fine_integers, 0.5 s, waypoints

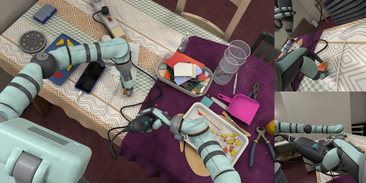R 449 -33 163, -74 49 -47, 46 87 18, 22, tips 11 17 104, 17 56 106, 2 49 104. L 578 129 11, 0 0 -100, 39 92 0, 17, tips 12 -19 104, 13 -61 105, 6 -37 57. Base. Camera 126 -202 1155, 38 23 -90, 63 -77 7
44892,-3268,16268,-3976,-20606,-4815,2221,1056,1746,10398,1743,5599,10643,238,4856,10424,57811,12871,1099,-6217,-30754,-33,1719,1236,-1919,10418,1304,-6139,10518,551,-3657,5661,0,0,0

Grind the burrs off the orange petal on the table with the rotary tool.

44898,-3286,16379,-3985,-20640,-4804,779,1419,2884,10253,1706,4648,10413,302,4786,10390,57861,12931,3045,-6218,-30766,-39,1771,1236,-1819,10418,1304,-6086,10468,551,-3655,6080,-4,-11,0
